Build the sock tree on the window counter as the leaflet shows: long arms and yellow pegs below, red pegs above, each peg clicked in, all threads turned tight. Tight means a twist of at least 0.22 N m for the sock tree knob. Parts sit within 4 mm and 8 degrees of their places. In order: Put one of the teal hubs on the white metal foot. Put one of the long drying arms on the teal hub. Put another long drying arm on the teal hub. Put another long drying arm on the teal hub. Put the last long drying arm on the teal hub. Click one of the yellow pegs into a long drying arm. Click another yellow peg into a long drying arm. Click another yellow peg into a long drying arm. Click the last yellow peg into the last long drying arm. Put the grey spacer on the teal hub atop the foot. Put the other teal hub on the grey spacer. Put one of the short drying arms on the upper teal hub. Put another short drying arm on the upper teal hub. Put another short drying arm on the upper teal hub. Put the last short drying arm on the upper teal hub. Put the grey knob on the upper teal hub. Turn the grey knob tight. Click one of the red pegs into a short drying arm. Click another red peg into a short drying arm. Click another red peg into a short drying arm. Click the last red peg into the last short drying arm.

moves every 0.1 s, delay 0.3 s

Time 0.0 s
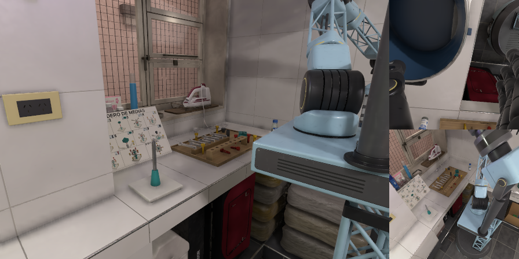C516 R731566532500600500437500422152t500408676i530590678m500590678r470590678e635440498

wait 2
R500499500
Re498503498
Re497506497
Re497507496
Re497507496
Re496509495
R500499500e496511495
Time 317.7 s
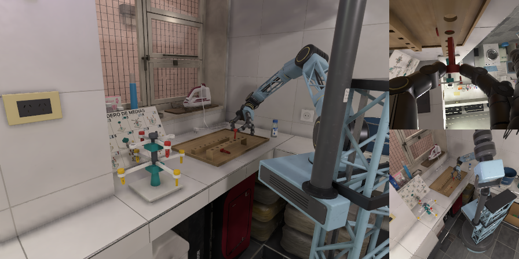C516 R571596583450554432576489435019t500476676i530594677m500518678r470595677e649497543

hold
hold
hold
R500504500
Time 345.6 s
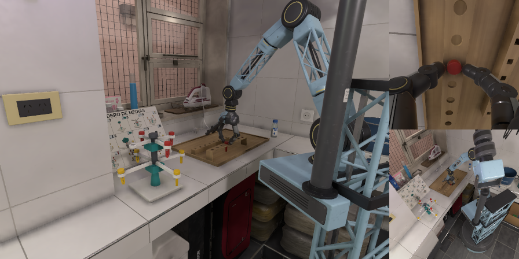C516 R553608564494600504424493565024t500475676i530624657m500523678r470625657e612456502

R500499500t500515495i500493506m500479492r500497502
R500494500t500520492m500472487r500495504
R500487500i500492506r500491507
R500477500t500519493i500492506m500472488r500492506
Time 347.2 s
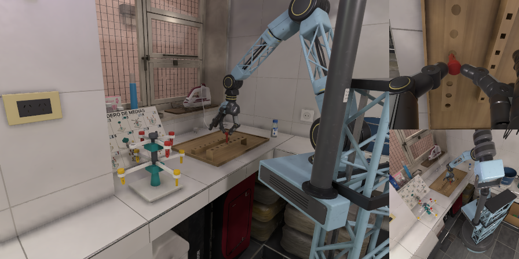C516 R553594563494600505424493565018t500479675i530598675m500520678r470606671e616451494

R469476468501501500500r500498501
R465473462r500496502
R463472460500501500500
R463472460500502500500
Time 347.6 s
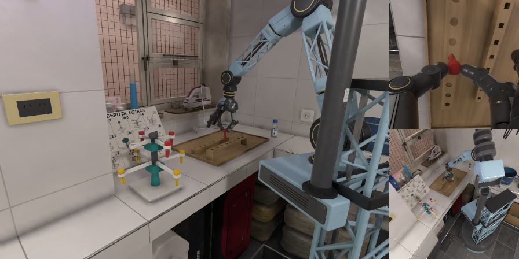C516 R548587558494600505424492565018t500479675i530596676m500520678r470600674e615448488

R463472460
R463472459500501500500
R462472460500501500500
R462474460
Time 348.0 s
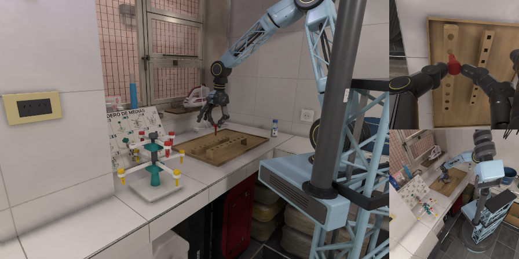C516 R532576541494600506426492567018t500479675i530595676m500520678r470597676e612444476

R462475460500501500500
R461475459500501500500
R460477458500501500500
R461479458500501500500
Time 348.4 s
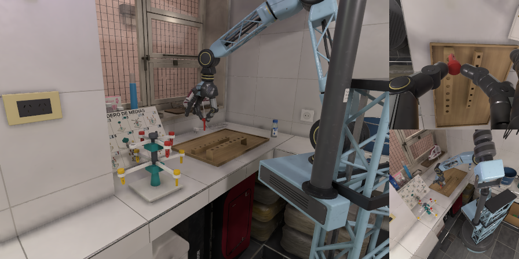C516 R516564524495600507427491568018t500479675i530595676m500520678r470597676e609442467

R461480458500501500500
R460481457500501500500e482504504
R459483457500501500500e479506505
R459484457500501500500e476507503
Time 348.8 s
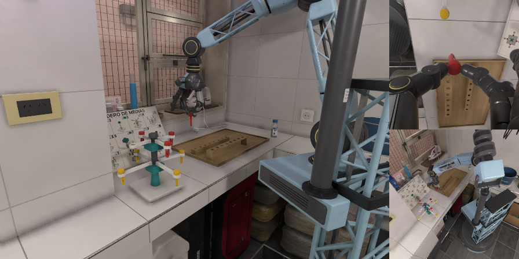C516 R499554506495600508428491569018t500479675i530595676m500520678r470597676e604442464

R459485456500501500500e473509502
R459485456500501501500e471510501
R459487456500501501500e469512500
R460487456500501500500e465514499
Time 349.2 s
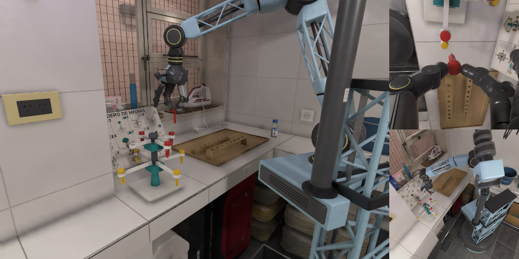C516 R482546487496600508429491570018t500479675i530595676m500520678r470597676e595445465

R460490457501501500500e463515496
R461495458501501501500e463517494
R466508464500501501500
R474521472
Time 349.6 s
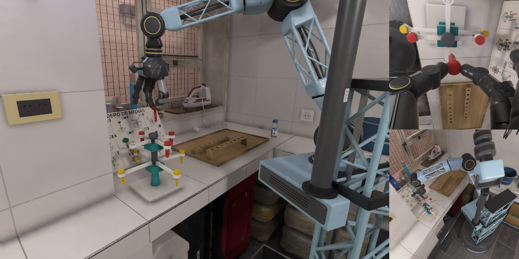C516 R465540469496600509431491572018t500479675i530595676m500520678r470597676e581450465

R484530483
R492532491500500501500
R498526497
R500518500
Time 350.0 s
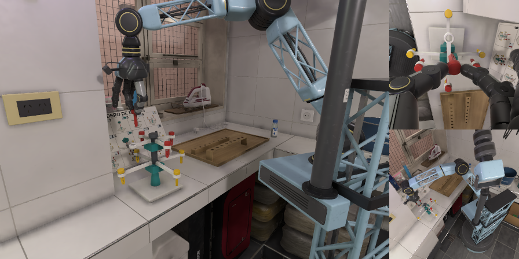C516 R450543453497599510432491573018t500479675i530595676m500520678r470597676e565458463

R501509500
hold
hold
hold
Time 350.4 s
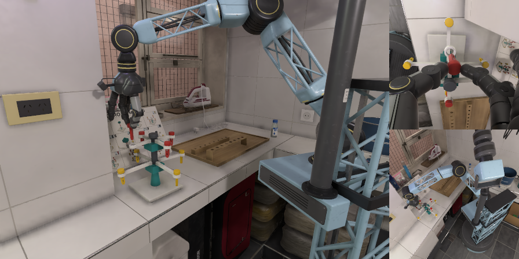C516 R448554451496599510432490573018t500479675i530595676m500520678r470597676e561460463

hold
hold
R501499501
hold
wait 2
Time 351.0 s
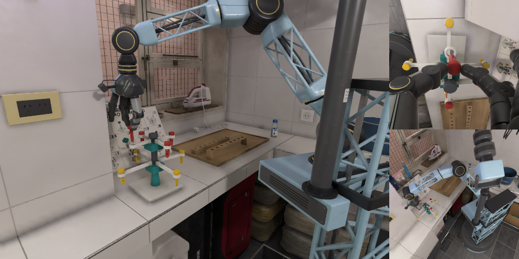C516 R448555451496599510432490573018t500479675i530595676m500520678r470597676e562460463

R501504499501500500500
R501507498
R500509498501500499500
R500509500
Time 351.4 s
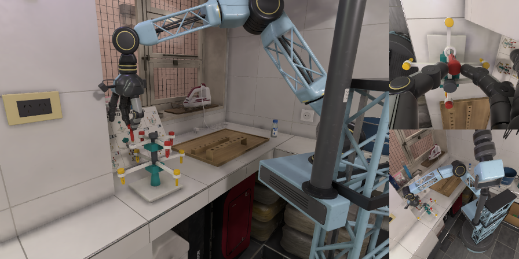C516 R448555451496599510432490573018t500479675i530595676m500520678r470597676e562460463

R501509501
R502509500
R501510500
R500512500501500500500
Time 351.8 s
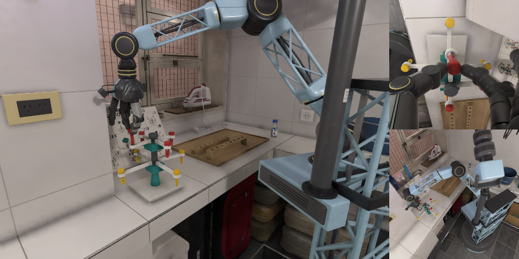C516 R448559450497599511432490573018t500479675i530595676m500520678r470597676e560461463

R500512500
R501511499
R501511500
R500512501
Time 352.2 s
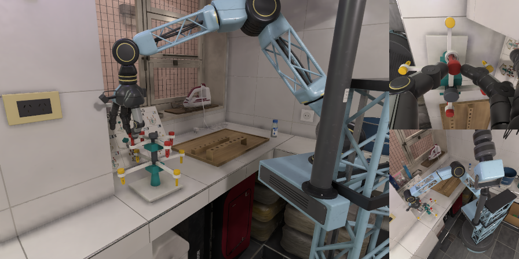C516 R448563450497599512432489572018t500479675i530595676m500520678r470597676e559462463

R501513501
R501515501
R501513501
R501511501
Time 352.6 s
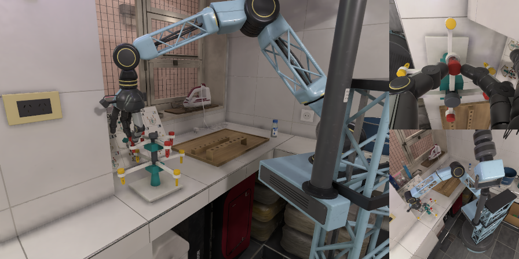C516 R448567450497599512432489572018t500479675i530595676m500520678r470597676e558462463

hold
hold
hold
R500504501
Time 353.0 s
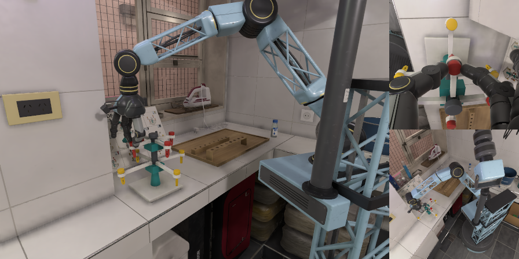C516 R448571450497599512432489572018t500479675i530595676m500520677r470597676e557463463

hold
hold
R500503501499500500500
R501501501498501501500
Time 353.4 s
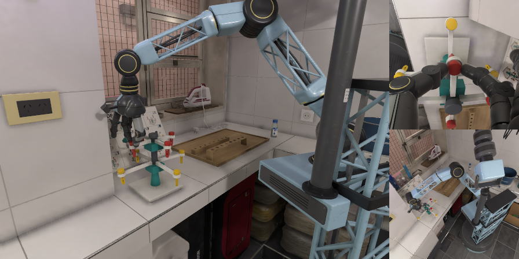C516 R448571450497599512432489572018t500479675i530595676m500520677r470597676e557463463

R501498502498501502500
R501497501498501502500
R501497501
hold
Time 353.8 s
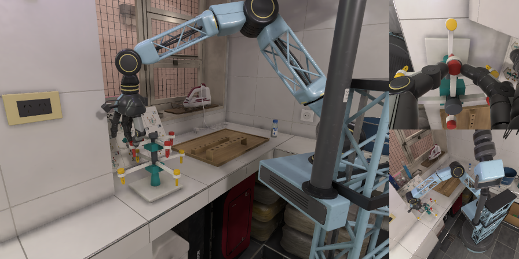C516 R449570451496599510433489573018t500479675i530595676m500520678r470597676e558463464

hold
hold
R500501500501500499500t500509497m500485494r500499500
R500502499t500499500m500499500r500501500
R500502499501500499500m500501500r500501500
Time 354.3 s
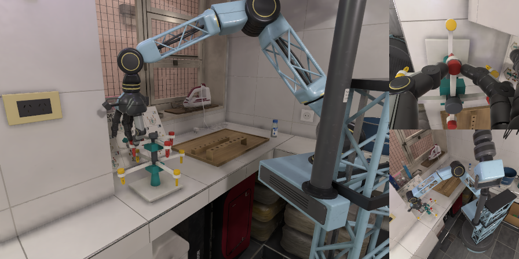C516 R449570451494599509433490574018t500479675i530595676m500520678r470597676e560462464

hold
Rt500499500m500501500r500499500
R500499500
R501493500t500495500i500502499m500504500r500501499
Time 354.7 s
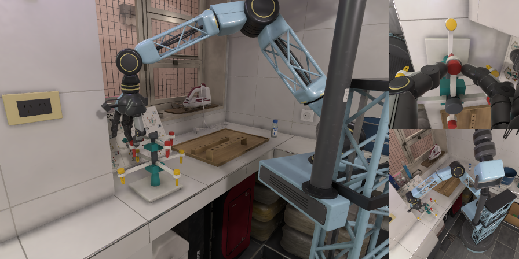C516 R449570451496599510433489573022t500477675i530595676m500522678r470598676e559462464

R503485500t500497500i500510495m500502500r500510495e505496503
R512473499t500495500i500513493m500504500r500513493
R523464499t500493500i500519489m500506500r500516490
R537458497499500500500t500490500i500518488m500509500r500514490
R546458497499500501500t500488500i500514490m500511500r500514490
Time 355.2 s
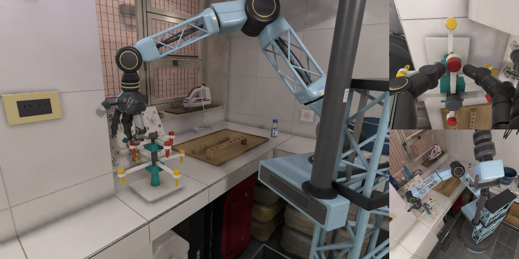C516 R449567451496599510433489573027t500474676i530597675m500525678r470599675e560462464

R546462498499500501500t500487500i500510492m500512500r500511492
R540467497t500487500m500512500r500507494
R527478498i500504497m500509500
R516489499r500503497
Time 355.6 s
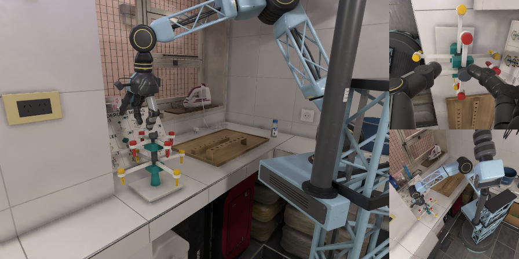C516 R463551450494599510433489574044t500466676i530618662m500533678r470617663e577451461

R507496500499500499500t500497500r500503497
Rr500503497
Rr500503497
Rr500503497
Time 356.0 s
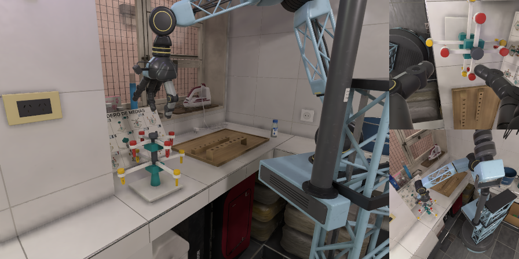C516 R476541449493599509433489574067t500454676i530625657m500544678r470621661e591444455

Rt500502500m500498500r500505495
R499500500500497499500t500505500m500495500
R497500500501492499500r500505495
R493503499502484499500t500505500m500495500
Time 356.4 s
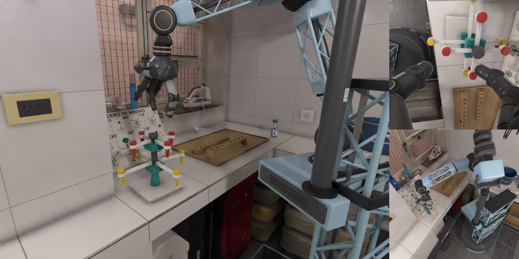C516 R476541449494599509433490573069t500453676i530625657m500545678r470620661e592444455

R489506499502477498500t500505500m500495500
R486509499503471497500t500505500m500495500
R484511499503467497500t500505500m500495500
R484511497503466497500t500505500m500494500
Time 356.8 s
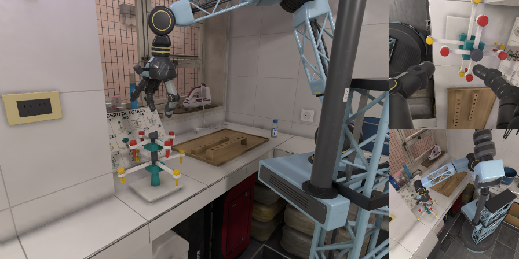C516 R475541448494599509424490564061t500457676i530625657m500541678r470619662e590444456

R484510498504466497500t500505500m500494500e481512516
R483511499504466497500t500505500m500494500
R483511499504466496500t500505500m500494500
R484510497503466496500t500505500m500494500
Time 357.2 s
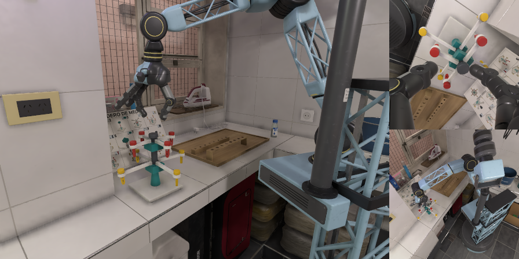C516 R468545448494599511403492522050t500462676i530625657m500535678r470619662e582448462

R484510497503466496500t500505500m500494500
R484510499504466496500t500505500m500494500
R484511499504466496500t500505500m500494500
R484511497504467496500t500505500m500494500
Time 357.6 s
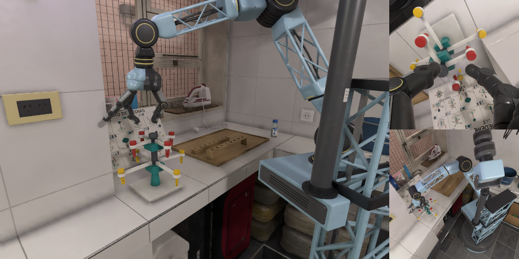C516 R461550447494599513404498471037t500467676i530625657m500528678r470619662e573454468

R484510498504467496500t500505500m500494500
R484510498504466495500t500505500m500494500e480518512
R483511499504466495500t500505500m500494500e479520513
R483512499504466495500t500505500m500494500
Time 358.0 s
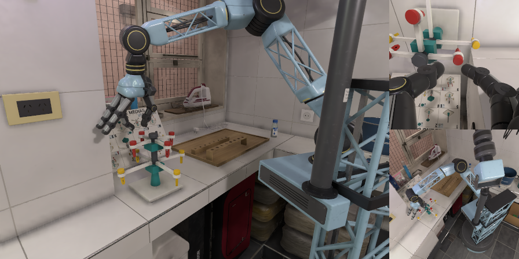C516 R454554446493599515431506428025t500473676i530625657m500521678r470619662e565461473

R484511498504467495500t500505500m500494499
R485515498504467495500t500505500m500494499
R484521498504467495500t500505500m500494500
R487531498504473495500t500505500
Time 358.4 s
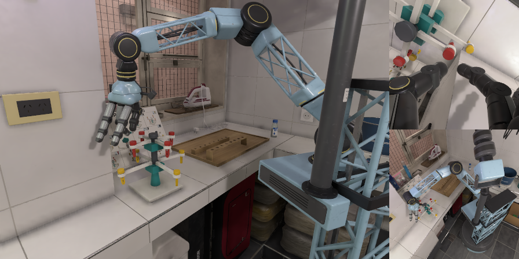C516 R446559446493598517476515404013t500478676i530625657m500514678r470619662e556469477

R490540499503480497500t500505500e481523508
R494542500501488499500t500505500
R498538501500494499500t500505500
R500528499t500505500
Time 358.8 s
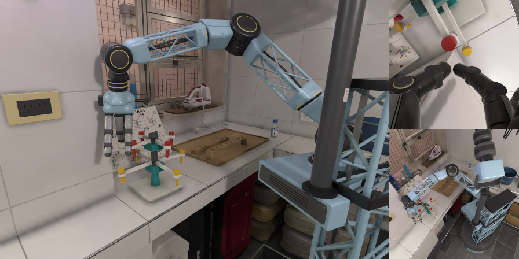C516 R440568445493598519523520405001t500484676i530625657m500508678r470619662e547478480

R500519499t500502499m500495498r500505496
R501509500500500501500t500503498i500497503m500494497r500502498
Ri500495504r500500499
Ri500494505r500498501
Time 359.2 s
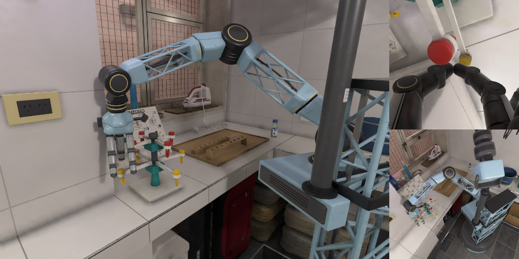C516 R438584445493598519535520408000t500488676i530625657m500508679r470619662e542485482

Rt500503499r500499500
R500501500i500499500r500502499
R500504499
R500507497i500502498r500504497
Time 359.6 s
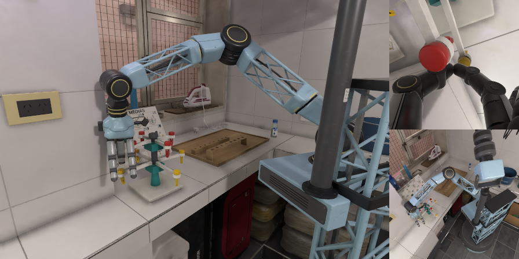C516 R438587445492598519535521408000t500488676i530618663m500507678r470616665e541485482

R500510497t500502499m500496498r500501499
R501510498
R501510499
R500509500r500498501
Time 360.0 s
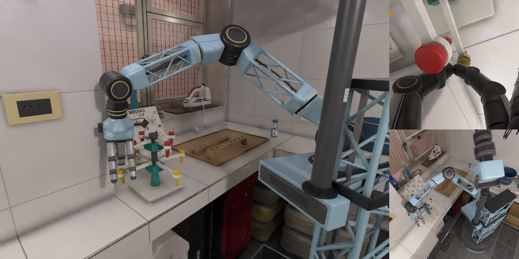C516 R438588444492598519534521408000t500487676i530612668m500507678r470617664e541486482

R500509500r500497502
R500508500r500497502
R500507501t500502499m500499500r500496502
hold
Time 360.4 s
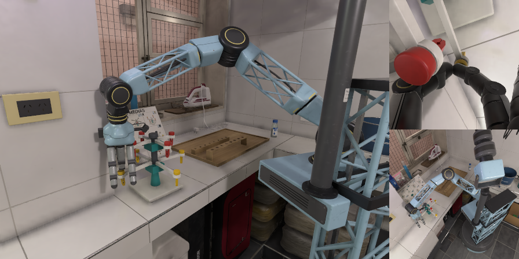C516 R438592444492598519534521408000t500487676i530611668m500506677r470616664e539487482

Rm500501501r500498501
Rt500503499
Rt500502499m500502502
Rm500503502
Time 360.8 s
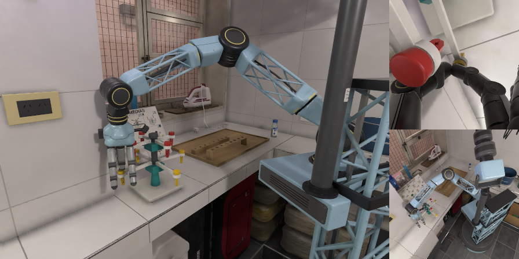C516 R438593443492598519534521408000t500485676i530611668m500503675r470611667e539487482

hold
R499503502e499503504
R499495502t500502499m500504503e501500504
R499484501e505495501
R500471500e508490498
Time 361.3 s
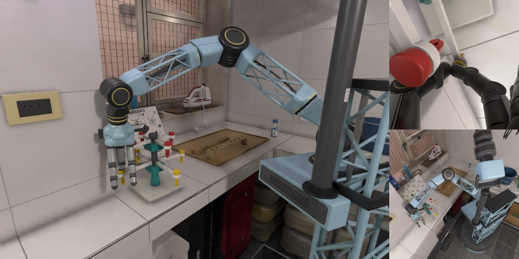C516 R438593443492598519534521408000t500484676i530611668m500503674r470611667e539488482

R501454500t500507496m500492496r500501500e512484496
R503443500t500496500i500514489m500506502r500514489e515480495
R511439499t500499501m500504502e521475495
R522441500t500494501i500514488m500512502r500511491e528471496
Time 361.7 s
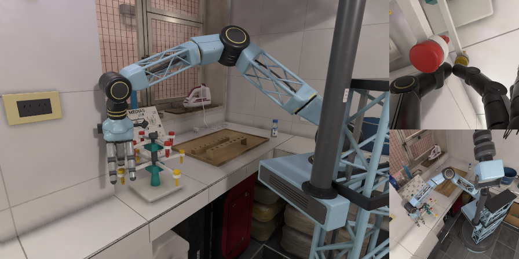C516 R438586444492598519535521408000t500485675i530611668m500507677r470611667e541486482

R535446500t500493501i500505496m500512501e536467499
R544453499t500491500i500504497m500513500
R545461499t500490500i500502498m500511500
R541468499t500489500i500501499m500510500
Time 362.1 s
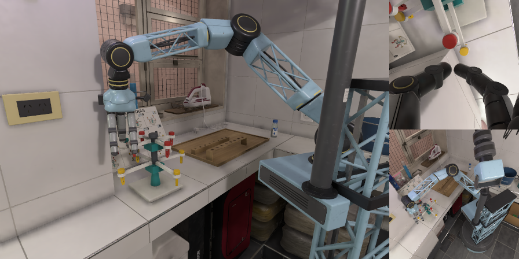C516 R443561444492598519535521408004t500483675i530622660m500511678r470623658e551475480

R530479499t500489500i500501499m500510500
R519488499t500489500m500511500
R509496500t500489500m500511500
R503499500t500490500m500510500
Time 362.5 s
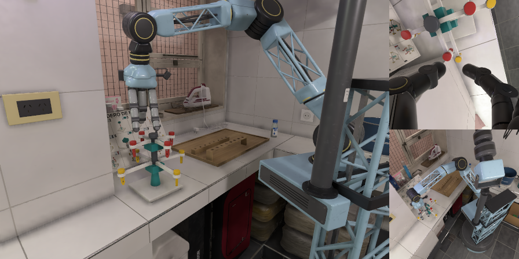C516 R461544443491598519535521409029t500473676i530623658m500525678r470625657e569461480

hold
Rm500503500
hold
hold
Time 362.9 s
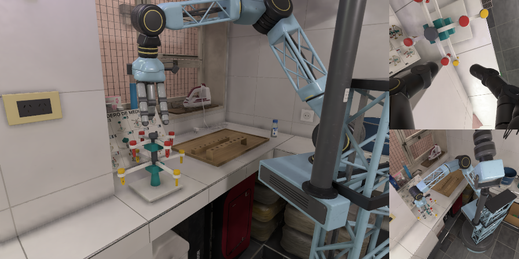C516 R466541443492598519535521409054t500461676i530623658m500538678r470625657e574457479

hold
hold
hold
hold
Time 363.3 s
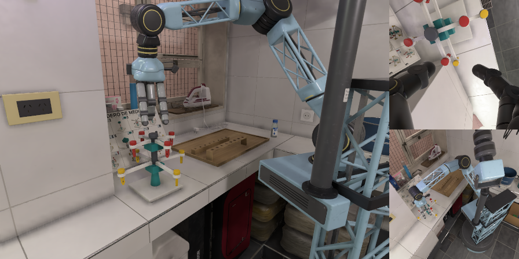C516 R466541443492598519535521408060t500457676i530623658m500540678r470625657e574458479

hold
hold
hold
hold
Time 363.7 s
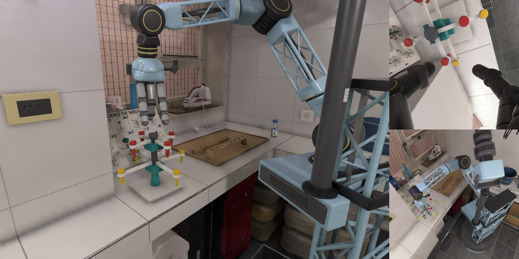C516 R466541443492598519535521408060t500457676i530623658m500540678r470625657e574458479

done
